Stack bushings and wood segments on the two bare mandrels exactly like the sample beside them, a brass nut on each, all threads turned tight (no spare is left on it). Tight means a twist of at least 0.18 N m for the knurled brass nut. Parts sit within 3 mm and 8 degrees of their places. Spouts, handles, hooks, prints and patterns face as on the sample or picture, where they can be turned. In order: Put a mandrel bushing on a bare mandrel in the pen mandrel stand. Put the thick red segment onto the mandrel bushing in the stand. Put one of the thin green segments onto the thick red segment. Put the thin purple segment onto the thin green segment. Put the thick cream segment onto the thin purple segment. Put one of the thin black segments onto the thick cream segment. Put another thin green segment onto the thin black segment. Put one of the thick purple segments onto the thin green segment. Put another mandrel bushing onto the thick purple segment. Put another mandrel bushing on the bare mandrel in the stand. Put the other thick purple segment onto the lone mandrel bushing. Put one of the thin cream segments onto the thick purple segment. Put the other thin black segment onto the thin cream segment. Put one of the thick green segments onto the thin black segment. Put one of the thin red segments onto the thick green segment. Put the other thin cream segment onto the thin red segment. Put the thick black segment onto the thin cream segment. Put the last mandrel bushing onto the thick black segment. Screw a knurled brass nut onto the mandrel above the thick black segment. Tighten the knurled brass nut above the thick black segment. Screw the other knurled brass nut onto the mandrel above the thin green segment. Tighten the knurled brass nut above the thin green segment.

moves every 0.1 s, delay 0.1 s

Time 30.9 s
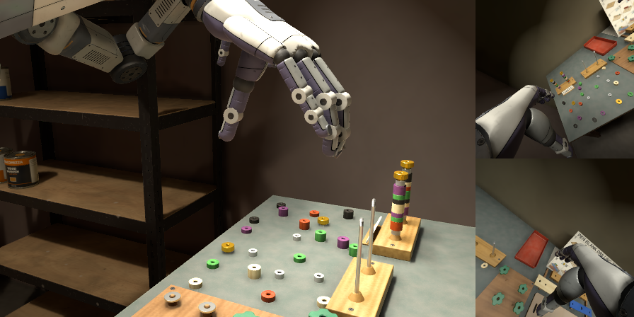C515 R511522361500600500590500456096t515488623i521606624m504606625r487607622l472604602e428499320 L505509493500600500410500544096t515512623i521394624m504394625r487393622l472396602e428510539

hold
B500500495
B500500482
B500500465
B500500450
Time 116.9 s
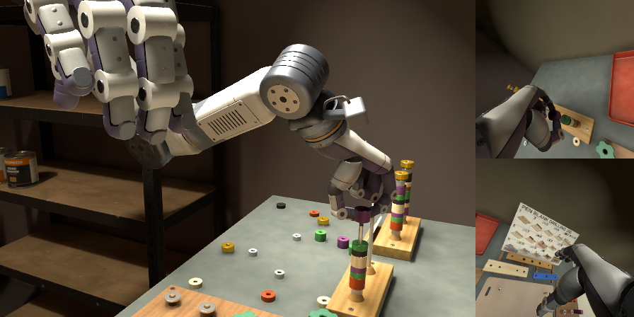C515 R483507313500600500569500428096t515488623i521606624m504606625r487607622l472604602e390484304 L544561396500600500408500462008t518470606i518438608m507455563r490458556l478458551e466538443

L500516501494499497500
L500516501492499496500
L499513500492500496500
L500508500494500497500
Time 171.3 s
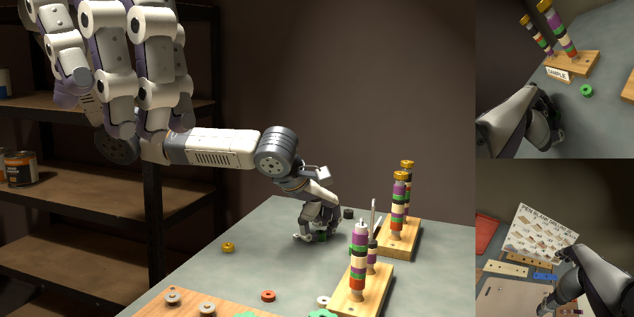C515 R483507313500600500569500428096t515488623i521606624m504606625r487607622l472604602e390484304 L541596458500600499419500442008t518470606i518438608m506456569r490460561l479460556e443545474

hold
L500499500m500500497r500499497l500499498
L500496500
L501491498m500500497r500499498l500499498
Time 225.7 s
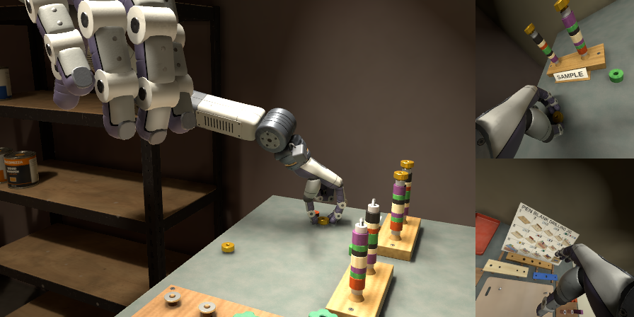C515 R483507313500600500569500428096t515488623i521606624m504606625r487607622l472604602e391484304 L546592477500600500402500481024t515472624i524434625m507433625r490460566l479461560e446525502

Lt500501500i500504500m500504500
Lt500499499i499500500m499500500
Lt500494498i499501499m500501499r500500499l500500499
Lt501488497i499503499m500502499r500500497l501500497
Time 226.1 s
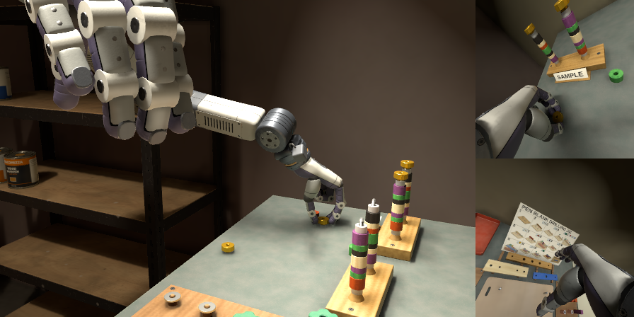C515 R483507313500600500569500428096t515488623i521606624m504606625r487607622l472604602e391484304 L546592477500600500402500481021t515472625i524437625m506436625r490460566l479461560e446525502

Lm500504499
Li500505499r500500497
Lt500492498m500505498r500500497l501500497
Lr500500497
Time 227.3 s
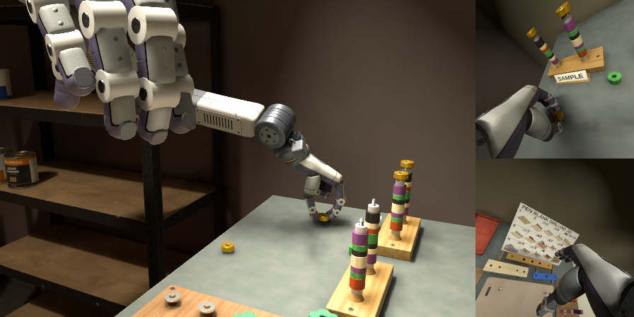C515 R483507314500600500569500428096t515488623i521606624m504606625r487607622l472604602e391484304 L546588476501600500402501481018t515469624i524436625m507436625r491460557l479460552e446525502

L495468467
L496466459
L498467455t501492498r500498499l500499500
L501470453500500501500
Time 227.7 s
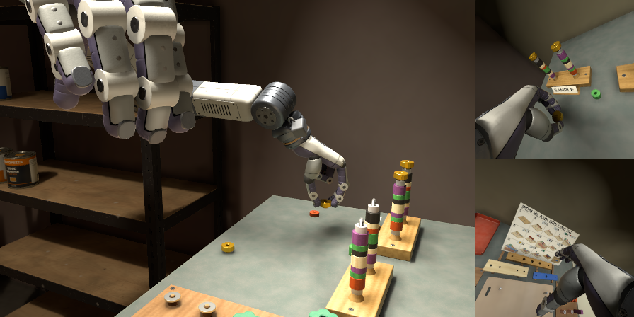C515 R483507314500600500569500428096t515488623i521606624m504606625r487607622l472604602e391484304 L544576463501600500402501481018t515469624i524436625m507436625r490459557l478459551e447524502

L503472452500499501500
L505473452500496500500e529501477
L507475452500493500500
L509476451499490500500
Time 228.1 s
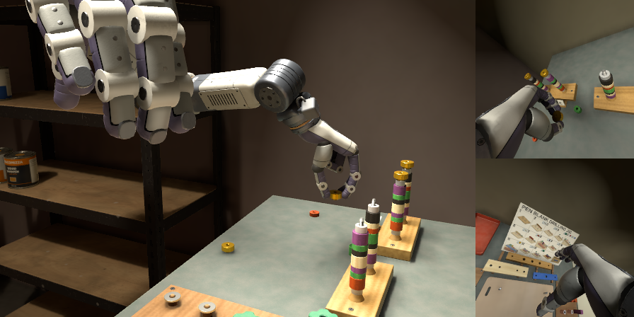C515 R483507314500600500569500428096t515488623i521606624m504606625r487607622l472604602e391484304 L545565444500600500403501478018t516469624i524436625m507436625r490457556l478458551e457525495

L511477450499489501500
L513479452500490501500
L514480453500491500500
L512485461500492500500
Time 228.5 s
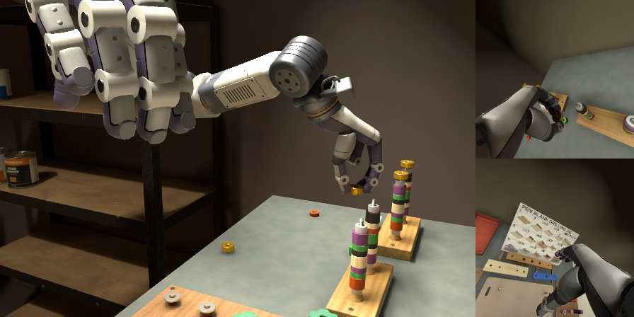C515 R483507313500600500569500428096t515488623i521606624m504606625r487607622l472604602e391484304 L550556425500600500407500464018t516469624i524436625m507436625r490457556l478458551e469527478

L509490472500495500500
L506495485500497500500
hold
hold
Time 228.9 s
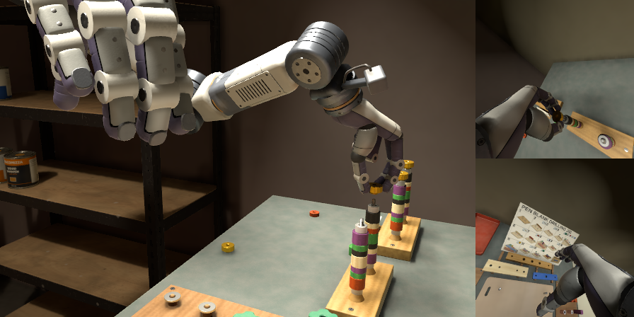C515 R483507313500600500569500428096t515488623i521606624m504606625r487607622l472604602e391484304 L553553415500600500409500458018t516469624i524436625m507436625r490457556l478458551e476527464

L500500500
hold
L500501499
L500503500
L500505500
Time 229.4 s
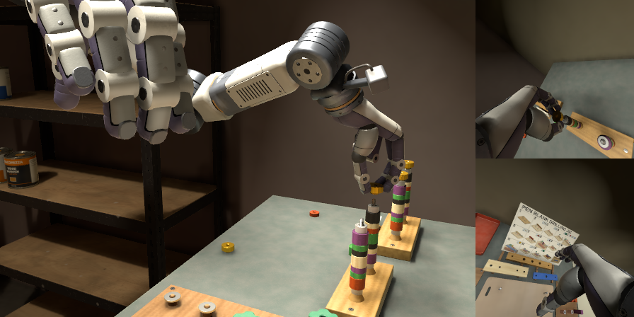C515 R483507313500600500569500428096t515488623i521606624m504606625r487607622l472604602e391484304 L553553415500600500409500458018t516469624i524436625m507436625r490457556l478458551e476527464

L500506500
L500505500
L500504500
L500504500
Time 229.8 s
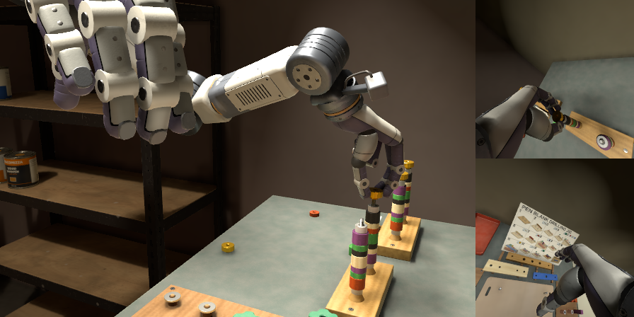C515 R483507314500600500569500428096t515488623i521606624m504606625r487607622l472604602e391484304 L553555415500600500409500458018t516469624i524436625m507436625r490457556l478458551e475528464

L500504500
L500504500
L500503500
hold
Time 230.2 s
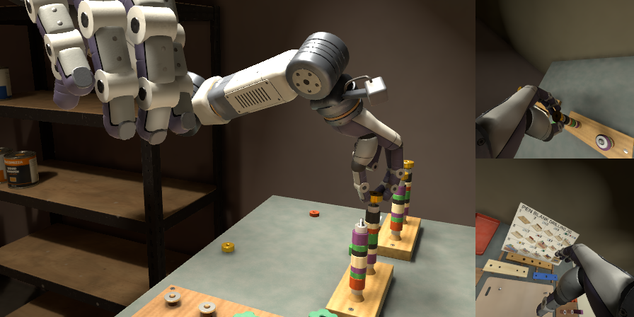C515 R483507313500600500569500428096t515488623i521606624m504606625r487607622l472604602e391484304 L553556415500600500409500458018t516469624i524436625m507436625r490457556l478458551e475528464

hold
L499501500500508500500
L500501500500518500500
L500501500500535500500e496488536
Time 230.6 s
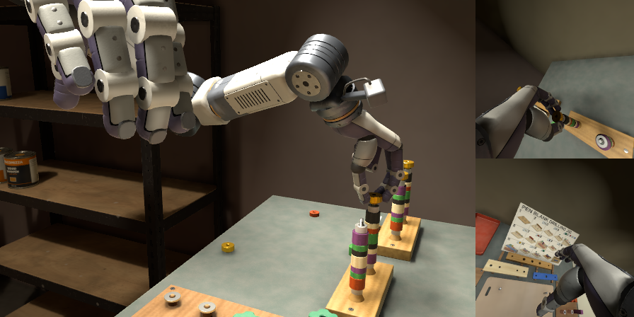C515 R483507313500600500569500428096t515488623i521606624m504606625r487607622l472604602e391484304 L553557415500600500408500461018t516469624i524436625m506436625r490457556l478458551e475528465

L500500501500548500500
L499500501499556500500
L500500501499558500500
L500500501499555500500
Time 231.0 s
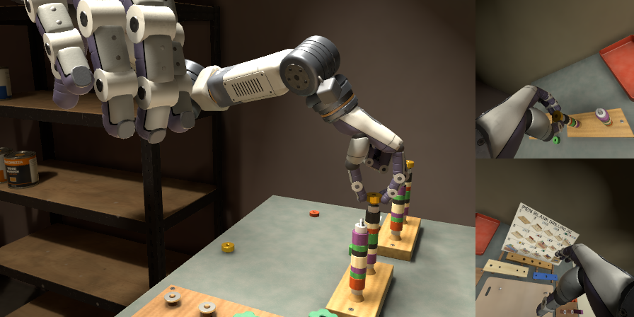C515 R483507314500600500569500428096t515488623i521606624m504606625r487607622l472604602e390484304 L553557415500600501402500518018t516469624i524436625m506436624r490457556l478458551e473521480

L500500500499551500500t499492498
L500500500499549500500e516472507
L500501501500549500500e520475496
L501500502500549500500
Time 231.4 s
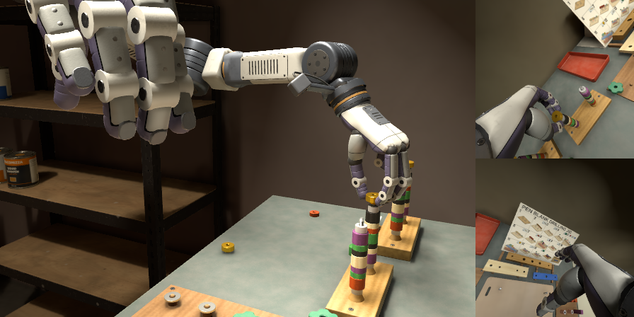C515 R483507313500600500569500428096t515488623i521606624m504606625r487607622l472604602e390484304 L553557415500600500438500578018t515469624i524436625m506436624r490457556l478458551e477510487

L501500501500552501500
L501501501500555501500
L501501500500556500500
L501501500500554500500
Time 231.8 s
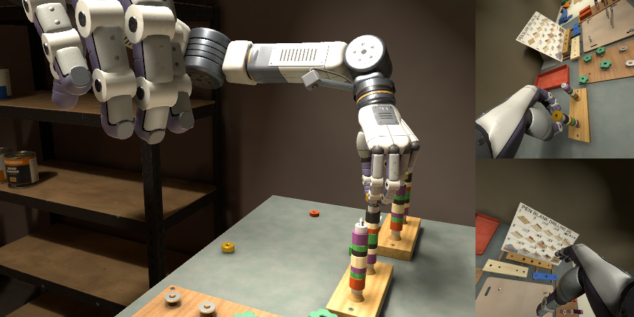C515 R483507313500600500569500428096t515488623i521606624m504606625r487607622l472604602e390484304 L554557416500600501501499600018t516468624i524435625m506436625r490457556l478458551e486508476

L501500500500544501500t499494498i499506498
L500500500500531501500
L500500500501517500500
hold
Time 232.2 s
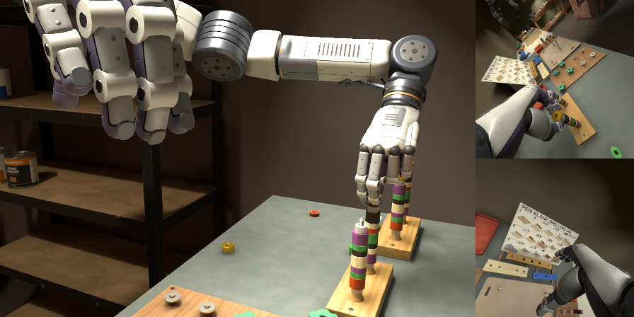C515 R483507313500600500569500428096t515488623i521606624m504606625r487607622l472604602e391484304 L554557415500600499557501582018t516469624i524436625m506436625r490457556l478458551e495501454

L500500501501501500500
hold
hold
L500501500501498500500t499496499i499503499m500502499
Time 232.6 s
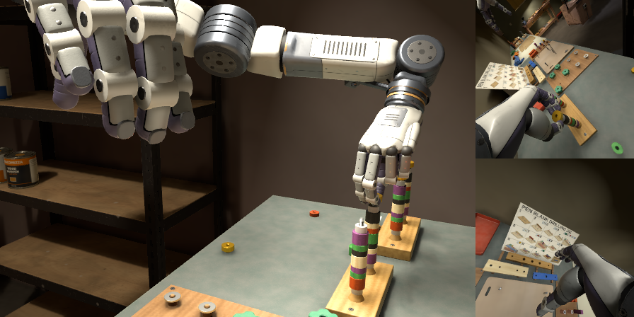C515 R483507313500600500569500428096t515488623i521606624m504606625r487607622l472604602e391484304 L554557415500600500562500579018t516469624i524436625m506436625r490457556l478458551e495499451

L500502500501496500500t500499500i500501500m500501500
L500502500500490500500t500502500i500498500m500498500
L500502500500482500500t500504500i500496500m500496500
L500502501500467500500
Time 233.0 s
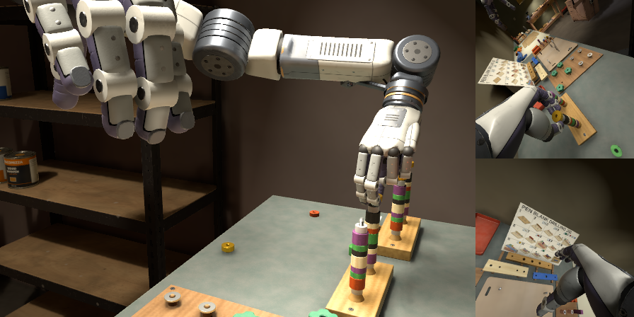C515 R483507313500600500569500428096t515488623i521606624m504606625r487607622l472604602e391484304 L554557415500600500554500584021t516471624i524435625m506435625r490457556l478458551e495501454

L500501501500453500500m500498500
L499499501500446500500t500502500r500501502l500502502e472511564
L498498500499444500500m500499500r500502506l501502503
L498498499499445500500r500502506l500501502
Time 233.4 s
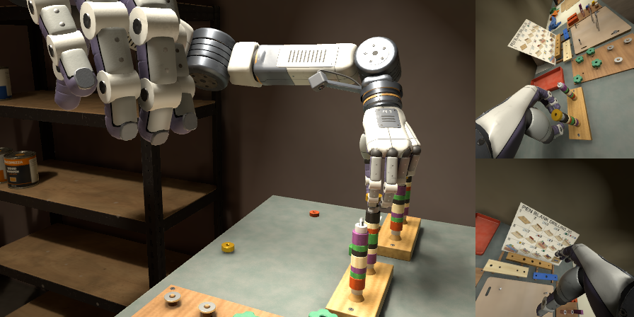C515 R483507314500600500569500428096t515488623i521606624m504606625r487607622l472604602e391484304 L554558416500600502496498600027t515474624i524432625m506432625r490458557l478459552e486508474

L498499497498447499500l500500502e477508531
L499500497499449499500t500501500r500500502l500500502e475528510
L500501499499449500500i500499500r500500502e478536495
L501500500500448500500r500500502l500500502
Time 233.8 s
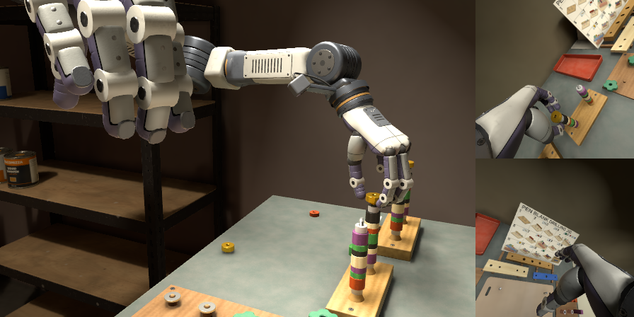C515 R483507313500600500569500428096t515488623i521606624m504606625r487607622l472604602e391484304 L553558415499600500431499573028t515475624i524432625m506431625r490459563l478460555e477511487

L500500500500445500500m500500501r500500502
L500500499501442500500r500500502l500500502
L501500499501440500500
L501500499501440500500l500500502
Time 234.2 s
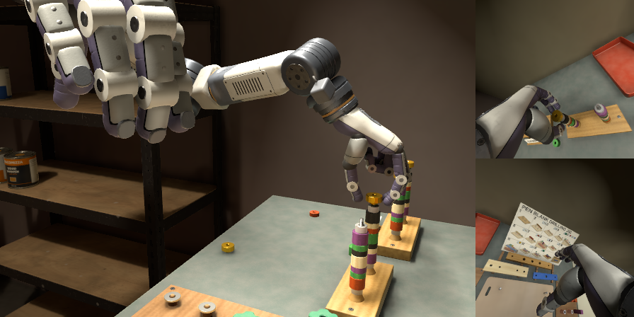C515 R483507314500600500569500428096t515488623i521606624m504606625r487607622l472604602e391484304 L553557415499600499400499506029t515475624i524431625m507431625r490459565l478460557e473522480

L500501499501441500500
L500501498501444500500l501500501
L499500498501453501500l501501501
L499500498501465501500t500496501i500504501m500506500
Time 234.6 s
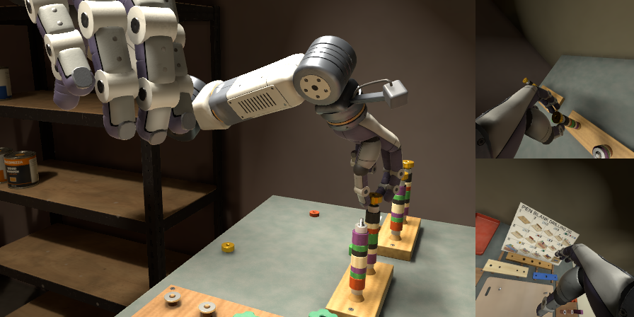C515 R483507313500600500569500428096t515488623i521606624m504606625r487607622l472604602e391484304 L554557415501600499424500435029t515475624i524431625m506431625r490459566l478460559e475529458

L499500499501479501500
Lt500496500i499505500m500506500
L500500500501500500500t500495500i499507500m500501500
L500500500500508500500t500499499i500507499
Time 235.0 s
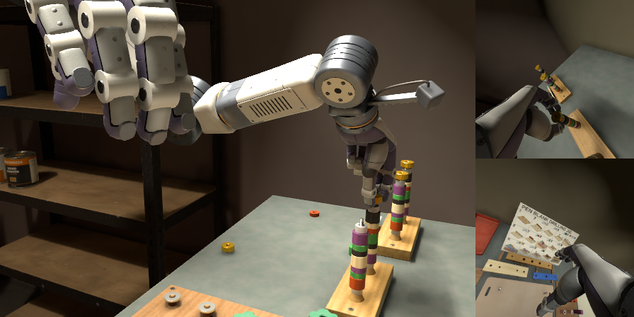C515 R483507313500600500569500428096t515488623i521606624m504606625r487607622l472604602e391484304 L554557415500600500443500418021t515472625i524435626m507436626r490459566l479461559e477529447

L500500500500520500500i500504500
L500500500500533501500t500495498i500502498m500505498
L499500500500544500500t500489497i499504498m500507497r500500498l500500498
L499500501500552500500t501485497i499506498m499509497r500500497l501500497e492493556
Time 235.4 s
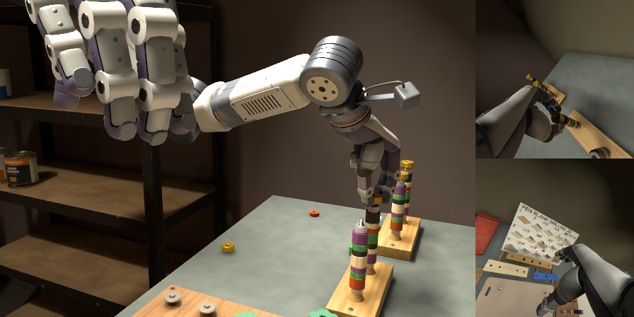C515 R483507313500600500569500428096t515488623i521606624m504606625r487607622l472604602e390484304 L554557415500600500420500440019t516471624i524438626m507436626r490459566l479461559e476529454

L499499501500555500500t500486496
L499499501500556500500r500500497l501499497
L500500501499556500500t499487496i498507497r500500497
L500499501499556500500l500500498
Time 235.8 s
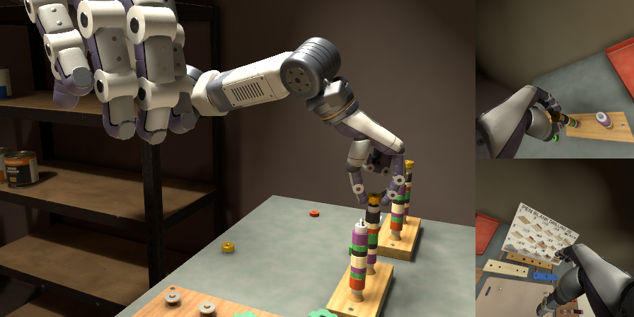C515 R483507313500600500569500428096t515488623i521606624m504606625r487607622l472604602e390484304 L553558415500600501400500510017t517469624i524437626m506437626r490460562l479460556e473525475

L500499501499554500500t499488497i498507498r500500497l500500498
L500499501499552500500
L500499500499552500500r500499497l500499498e518468507
L501499501499551500500e521473495
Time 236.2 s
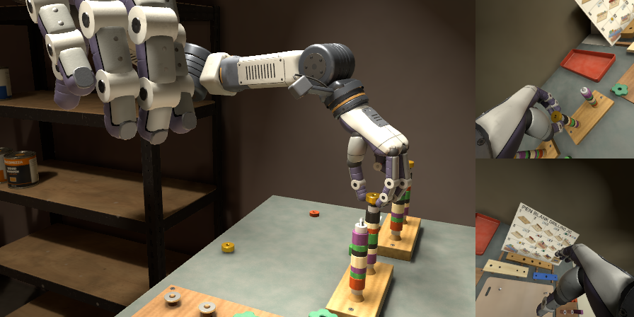C515 R483507313500600500569500428096t515488623i521606624m504606625r487607622l472604602e391484304 L553558415500600501432499574017t516469624i523437625m505437626r490460559l479460553e475515486

L502499502499551500500
L502500502499552501500t499487496r499499498l500499499
L502500501500554501500
L502500501500555500500
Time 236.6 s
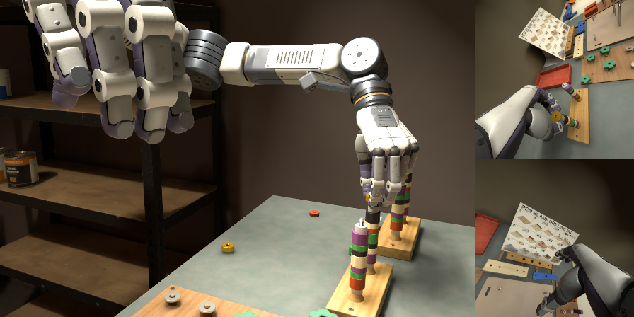C515 R483507313500600500569500428096t515488623i521606624m504606625r487607622l472604602e390484304 L554558415500600500496500600017t516469624i523437626m505437626r490458557l479459552e483508479

L501500500500551500500
L501500500500544501500t497489497r500499499l500500499
L501499500501529501500
L500499500501514501500
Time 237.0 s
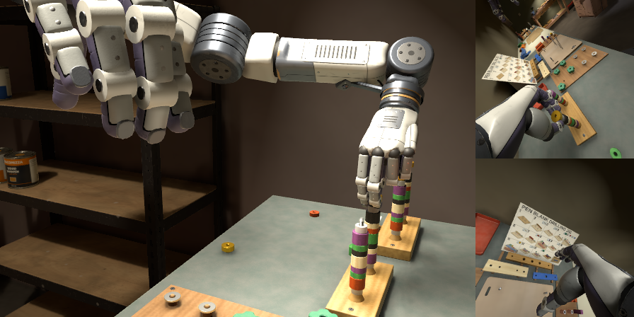C515 R483507313500600500569500428096t515488623i521606624m504606625r487607622l472604602e391484304 L554558415500600499556500583017t516469624i523437626m506437626r490458556l478458551e493503457

hold
hold
L501499500
hold
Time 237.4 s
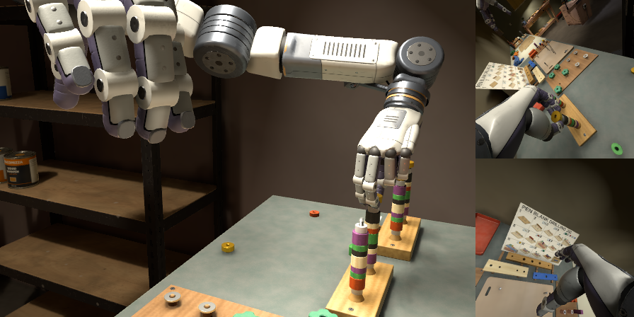C515 R483507314500600500569500428096t515488623i521606624m504606625r487607622l472604602e391484304 L554558415500600500562500578017t515469624i523437626m506437626r490457555l478458550e495499451

hold
L501499500500498500500t499492498i499505498m501505498
L501499500500496500500t500498500i500501500m500501500
L501499500500490500500t500501500i500498500m500498500
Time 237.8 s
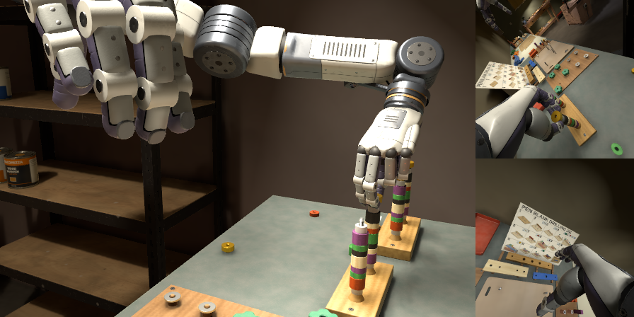C515 R483507313500600500569500428096t515488623i521606624m504606625r487607622l472604602e390484304 L554557415500600500561500579018t515470624i523437626m506437626r490457555l478458550e495500451

L501500500500481500500t500504500i500496500m499497500
L500500501501466500500t500506500i500494500m500494500r500500501l500500501
L499500501500454500500m500495500r500501503l500501503
L499499501500446500500t500503500r500503505l501503504e472513563
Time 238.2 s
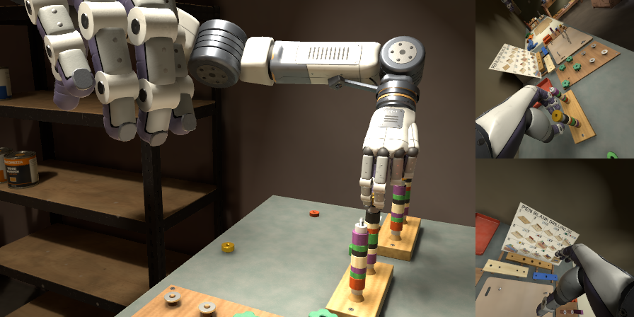C515 R483507313500600500569500428096t515488623i521606624m504606625r487607622l472604602e390484304 L554558415500600501532499595027t515474625i524432626m506432626r490458556l478458551e491505462

L499499501499444500500i500500499m501500499r500502506l501501504
L498499499499444500500e475502546
L498500497499446500500i500501500l500500502e474516526
L499500497499447500500r500500502l500500502e474531507
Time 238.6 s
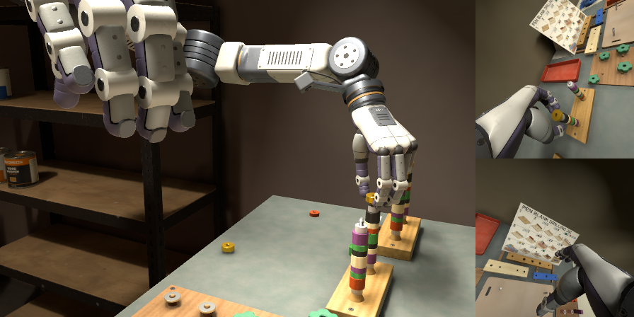C515 R483507314500600500569500428096t515488623i521606624m504606625r487607622l472604602e391484304 L554557416500600501459499591030t515476624i524431625m506431625r490460562l478460555e481508484

L500500499499447500500r500500502e479532496
L501500500500446499500r500500502l501500502
L501500500500444499500r500500502
L500501500500442500500r500500502l500500502
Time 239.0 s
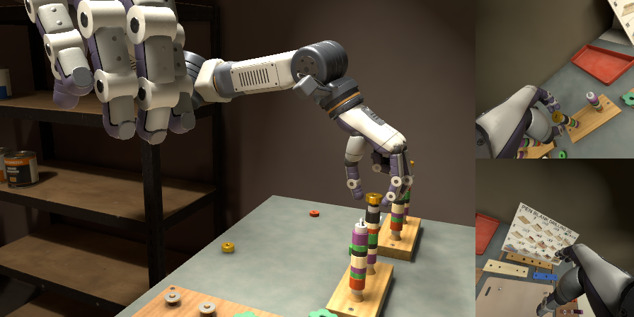C515 R483507313500600500569500428096t515488623i521606624m504606625r487607622l472604602e390484304 L553557415500600500409500542030t515476624i524431626m507431625r490460564l479460558e473519484

L500501499501441500500
L501501499501440501500l500500501
L501500498501440501500
L500500498501444501500
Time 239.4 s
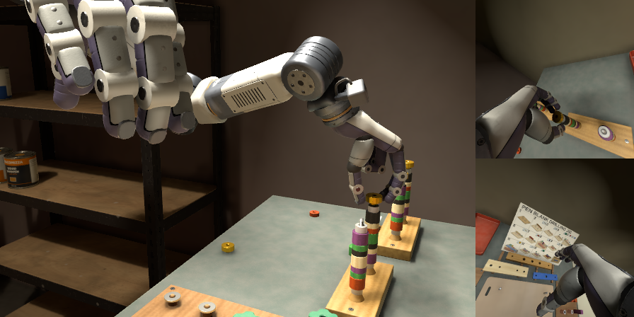C515 R483507313500600500569500428096t515488623i521606624m504606625r487607622l472604602e391484304 L554557415500600499406500465030t515476624i524431626m507431625r490460566l478460559e473528468

L499500498502454501500
L499500499501467501500t500495500i500506500m500505500
L499500499501481501500
Lt500495500i500506500m500505500
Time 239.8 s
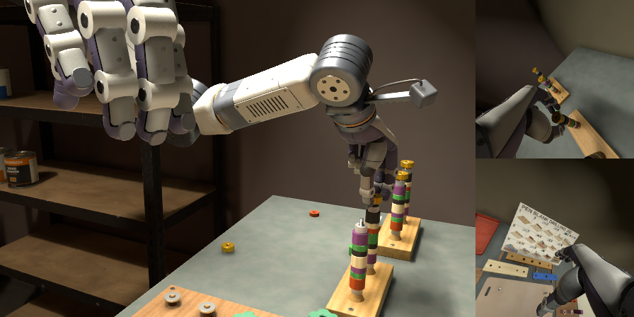C515 R483507313500600500569500428096t515488623i521606624m504606625r487607622l472604602e391484304 L554557415501600499440500420025t515474625i524434626m507433625r490460566l478460559e476530449

L499501500501500500500t500495500i500507500m500505500
L500500500500509500500t499500500i500502500m500501500
L500500500500521500500t500495499i499504499m500502499r500500499
L500501500500534500500t500490497i499505498m499504498r500500497l501500498
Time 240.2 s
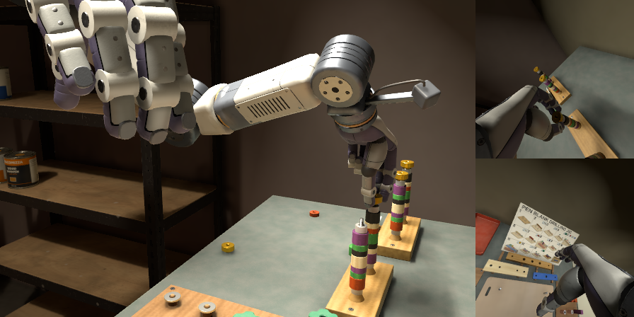C515 R483507313500600500569500428096t515488623i521606624m504606625r487607622l472604602e391484304 L554557415500600500437500423020t515472625i524437626m507436626r490460566l478460559e476529447

L499501501500545500500t501486495i499507497m499506497e492499550
L499500501500552500500r500500497l501500497
L499500501500556500500t500486496i499509497m500507498r500500497
L500499501500557500500l500500498
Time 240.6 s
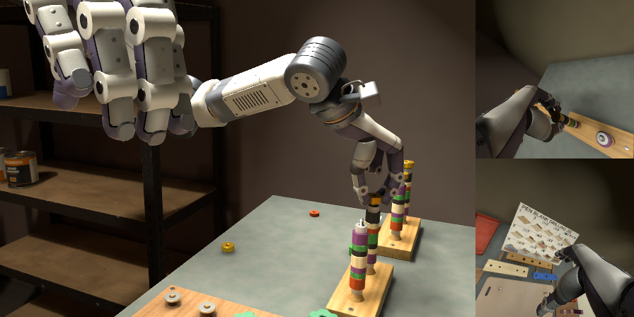C515 R483507313500600500569500428096t515488623i521606624m504606625r487607622l472604602e390484304 L554557415500600500404500473017t516470624i524438625m506437625r490460563l479460557e473529464

L500499501500557500500r500500497l500500498
L500499501499555500500
L500500501499553500500r500499497l500499498
L501500501499551500500
